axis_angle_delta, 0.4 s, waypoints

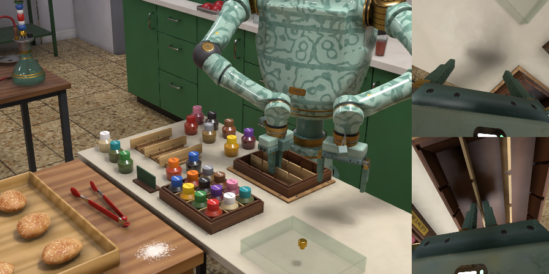R 347 18 36, 0 0 -100, -93 37 0, 16. L 484 276 119, 0 0 -100, 0 -100 0, 110. Base. Camera 1941 693 916, -79 -46 -41, -50 86 0

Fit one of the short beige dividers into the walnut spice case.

right position: -0.1 0.1 1.8; rotation: -0.13 -0.22 0.97 0.7; gripper: 2.6
left position: 0.0 0.0 0.0; rotation: -0.23 -0.97 -0.04 0.1
base: 0.0 0.0 0.0
